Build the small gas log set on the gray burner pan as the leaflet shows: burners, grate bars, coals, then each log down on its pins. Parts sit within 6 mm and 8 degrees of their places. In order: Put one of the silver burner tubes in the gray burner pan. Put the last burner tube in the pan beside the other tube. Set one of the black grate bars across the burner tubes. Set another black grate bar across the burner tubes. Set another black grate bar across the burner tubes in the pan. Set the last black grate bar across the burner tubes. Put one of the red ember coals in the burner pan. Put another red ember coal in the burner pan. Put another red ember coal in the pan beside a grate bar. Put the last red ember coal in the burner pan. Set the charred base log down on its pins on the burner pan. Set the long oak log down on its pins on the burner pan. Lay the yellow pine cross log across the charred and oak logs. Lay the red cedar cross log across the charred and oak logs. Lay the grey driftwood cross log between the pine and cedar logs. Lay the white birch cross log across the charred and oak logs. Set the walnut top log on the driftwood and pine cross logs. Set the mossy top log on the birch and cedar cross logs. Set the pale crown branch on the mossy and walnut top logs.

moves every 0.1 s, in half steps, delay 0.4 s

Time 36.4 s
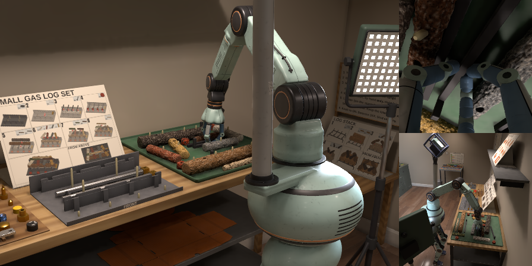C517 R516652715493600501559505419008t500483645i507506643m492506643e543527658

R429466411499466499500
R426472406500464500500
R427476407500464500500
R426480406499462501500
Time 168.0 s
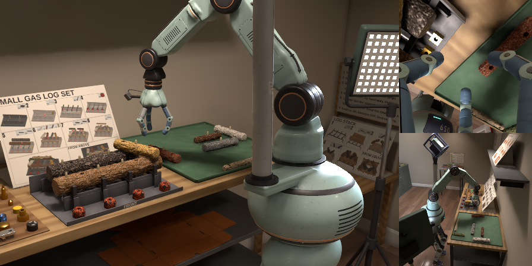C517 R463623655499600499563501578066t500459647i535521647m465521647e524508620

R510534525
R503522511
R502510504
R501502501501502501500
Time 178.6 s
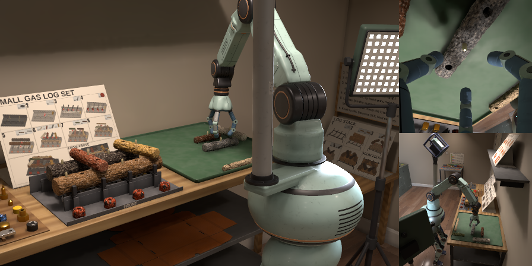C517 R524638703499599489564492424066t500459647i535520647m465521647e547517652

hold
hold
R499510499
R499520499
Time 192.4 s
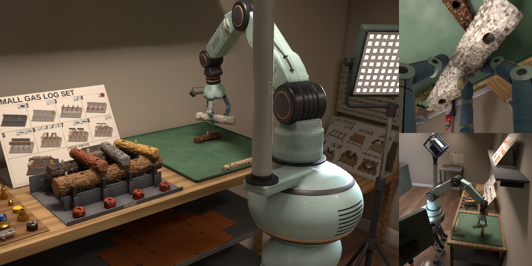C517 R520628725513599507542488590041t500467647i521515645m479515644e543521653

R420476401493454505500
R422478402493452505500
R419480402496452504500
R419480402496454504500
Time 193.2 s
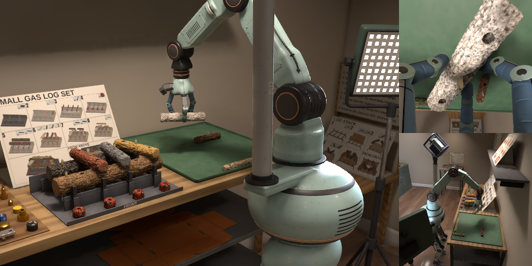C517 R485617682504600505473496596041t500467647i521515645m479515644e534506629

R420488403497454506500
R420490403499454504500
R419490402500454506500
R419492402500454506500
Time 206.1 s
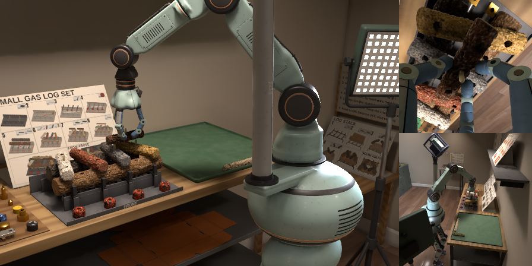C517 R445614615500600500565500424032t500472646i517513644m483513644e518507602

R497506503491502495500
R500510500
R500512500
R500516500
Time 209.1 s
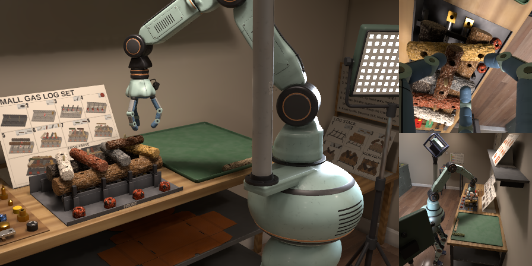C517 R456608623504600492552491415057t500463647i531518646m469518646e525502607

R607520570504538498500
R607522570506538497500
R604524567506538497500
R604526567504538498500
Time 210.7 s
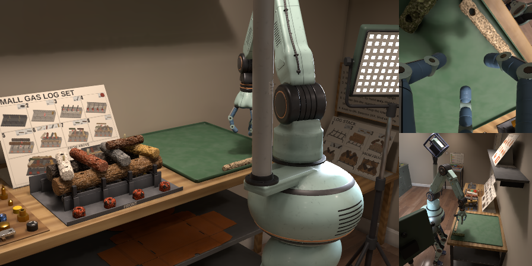C517 R550629683500600498440498420057t500463647i531518646m469518646e560497631

R525534517501510499500
R512522508
hold
hold
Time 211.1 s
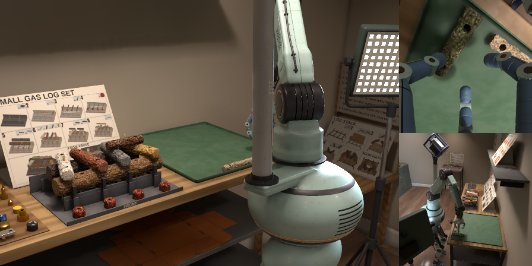C517 R567639694500600500425499434057t500463647i531518646m469518646e567504643

hold
R499510499
R499520499
R499528501
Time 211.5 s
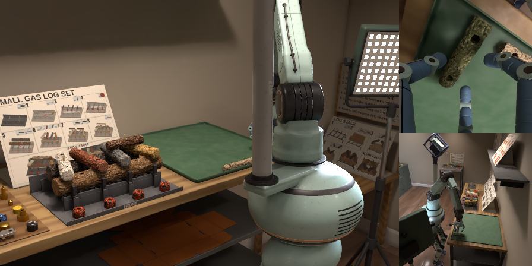C517 R569643695500600500423500436057t500463647i531518646m469518646e568508648

R499534501
R500532500
R500524500
R500512500
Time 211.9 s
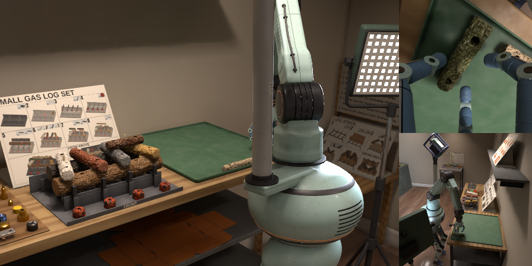C517 R569646695500600500423500436057t500463647i531518646m469518646e568509649

hold
hold
hold
Rt500512500i490494500m509494500
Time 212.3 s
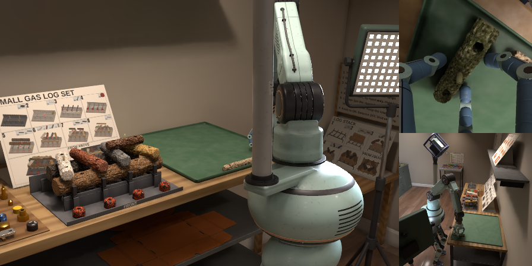C517 R569652695500600500423500436057t500463647i531518646m469518646e568513653

hold
Rt500512500i490494500m510494500
Rt500500499i496497500m499501500
Ri495496500
Rt500505499i497497499m503497499
Rt500511497i494495497m509494497
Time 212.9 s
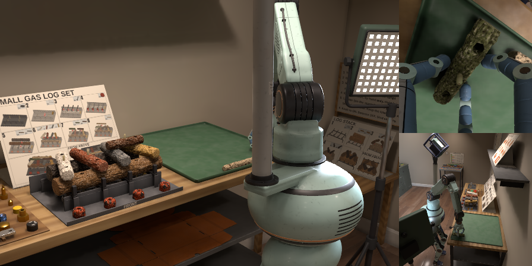C517 R569652695500600500423500436048t500469647i528516646m472516646e568513654

Rt500514496i492494495m513492496
R500492497t500513496i491492495m511492496
R500476497m506492497
R492458485500496500500i493492497m506492497
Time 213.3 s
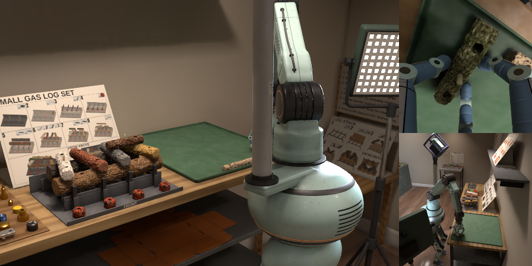C517 R569652695500600500423500436041t500470647i522514647m474515647e568513654

R478444461500488500500
R460436437500480500500
R441438422499474501500
R426446414497472500500
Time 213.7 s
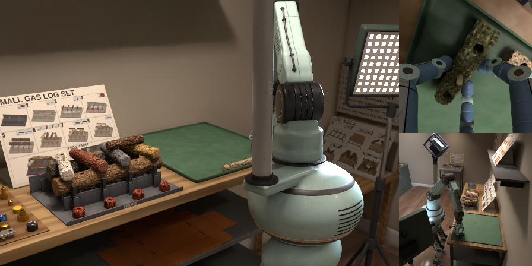C517 R569650695500600500423500436034t500472647i519514645m481514645e568512652

R416454413497470500500
R411460414499468501500
R408464420499470501500
R406466423499470501500
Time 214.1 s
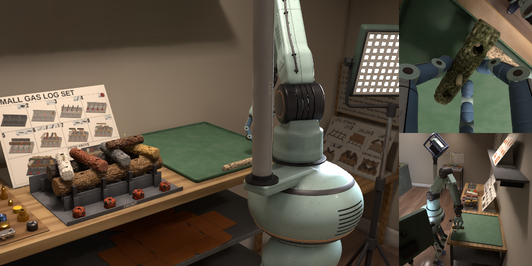C517 R563639685500600501430501428034t500472647i518514645m482514645e564501637

R403470423499468501500
R401472424499468501500
R399474424497468500500
R397476426497470500500
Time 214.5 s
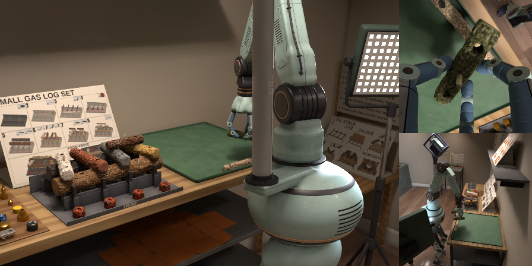C517 R542628665500600501450501413033t500472647i518514645m482514645e559493620

R397478426499470501500
R396478427497470503500
R395480429497470503500
R393482430499470501500
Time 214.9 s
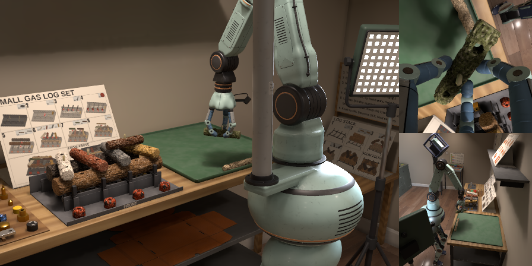C517 R523622650500600501470501405033t500472647i518514645m482514645e556490609

R392482429499468501500
R392484429499468501500
R392486432499470501500
R391488433499470501500
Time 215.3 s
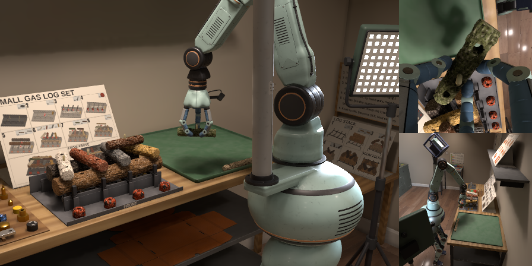C517 R498617632500600501495501400033t500472647i518514645m482514645e550491604

R388488433497470500500
R386490435497470500500
R385492433499470501500
R386496438500470503500
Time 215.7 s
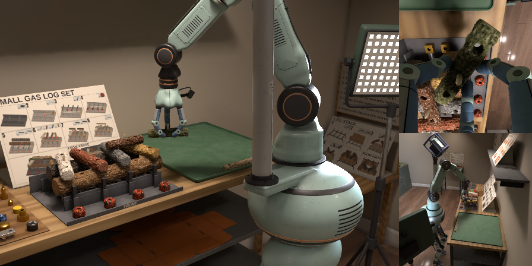C517 R475613617500600501518501402033t500472647i518514645m482514645e539494601

R385498442499472501500
R386500448499474501500
R384504452499474501500
R399510463499476501500
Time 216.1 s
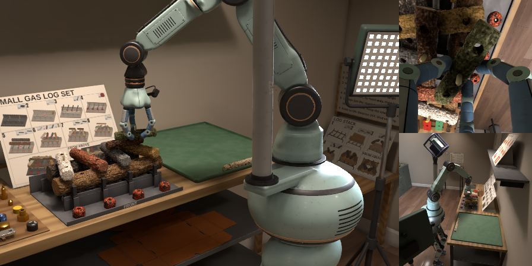C517 R454611604501600500537500407033t500472647i518514645m482514645e524502597

R414514470499480504500
R438516482499488504500
R464518492499494501500
R483516498
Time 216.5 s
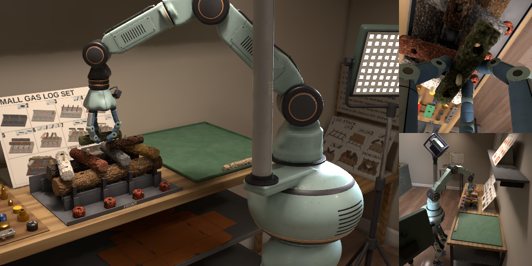C517 R429610592501600501556500417033t500472647i518514645m482514645e506516592

R492508500
hold
R500500500501498501500
hold
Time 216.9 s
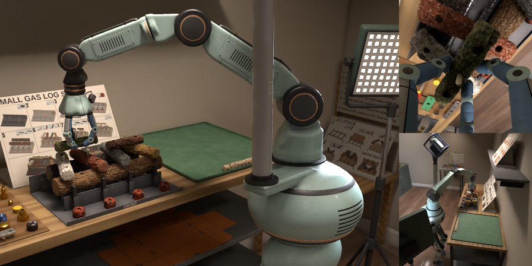C517 R412613586500600500566500425033t500472647i518514645m482514645e496529589

R500500500500500500500
R501500501502502504500
R503502500505502510500
R506506500505502510500
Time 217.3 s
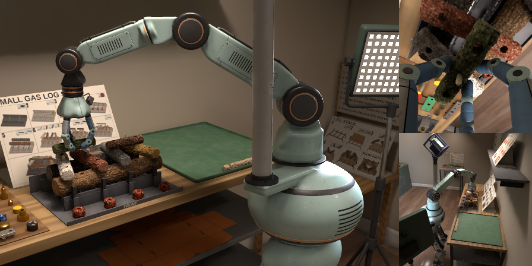C517 R411614586500600500566500425033t500472647i518514645m482514645e495530589

R503512500503502506500
R500520500
R500526500501500501500
R500526500
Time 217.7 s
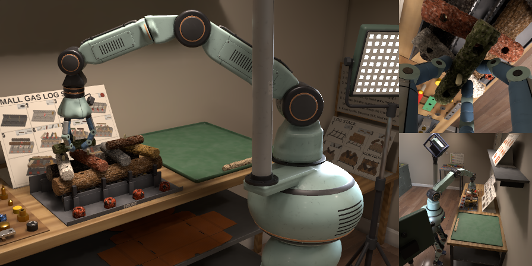C517 R411615586496600502566504425033t500472647i518514645m482514645e497528588

R500518500
R500512500
hold
hold
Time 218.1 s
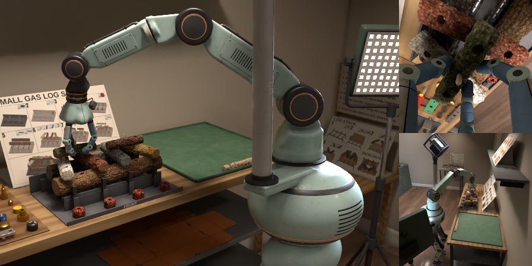C517 R411619586494600504565507425033t500472647i518514645m482514645e497527588

Rt500509497i497494498m504495498
Rt500503499i499498499m501498499
Rt500499500i501501500m499500500
Rt500497500i503502500m497501500
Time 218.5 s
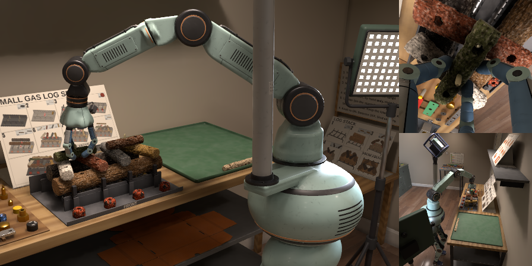C517 R411621586493600504565507425033t500471647i517514645m482514645e497528588

Rt500495500i505502501m495502501
Rt500491499i514505501m487505501
Rt500493499i512503501m488504501
Rt500497500
Rt500501500
Ri503500500m499500500
hold
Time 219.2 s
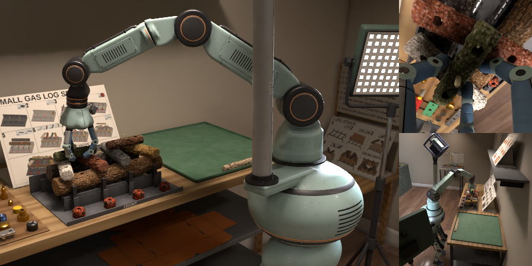C517 R411622586493600504565507425040t500467647i520516645m479515645e497528588

R500498500i502500501
R500492500i502500501
R501480501
R506466503500504500500
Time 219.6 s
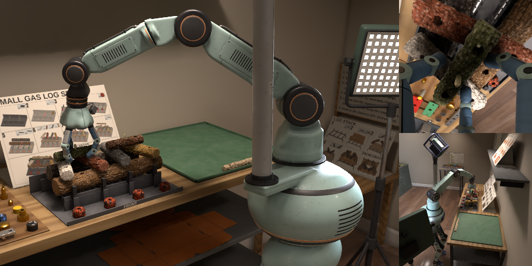C517 R411622586493600504565507425057t500463647i531518646m468519646e497528588

R525454514497518497500i499500500
R551446530494536497500
R579454547491556495500
R601466559491570492500
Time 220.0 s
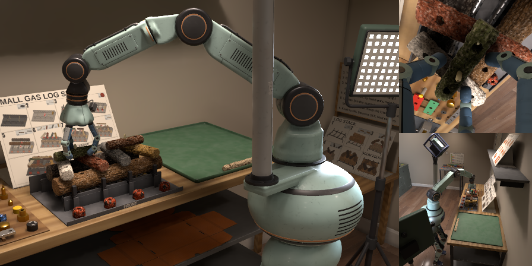C517 R412619587493600504565507424058t500463647i533518647m468519646e497527588

R611478565491578489500
R614488565491582489500
R615498567492582488500
R614504565494580486500
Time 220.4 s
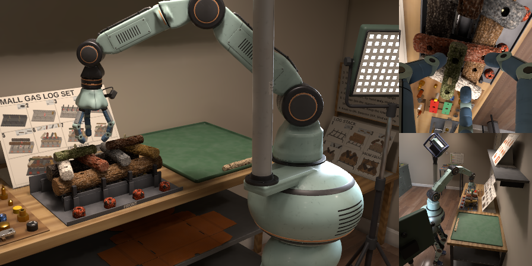C517 R422609592496600501544503410058t500463647i532519647m468519646e506516592

R611508565495580485500
R612510567495582482500
R614512565496582480500
R612516567499580480500
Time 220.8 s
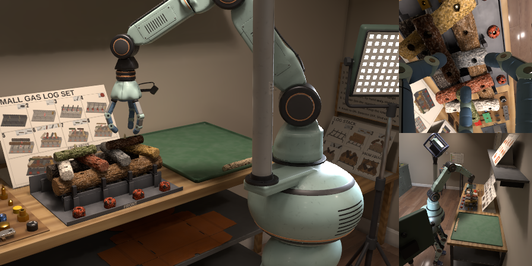C517 R449607608502600494479495402058t500463647i532519647m468519646e522503600

R611520565500578479500
R609524564502576477500
R609526564503576476500
R608528565505576477500
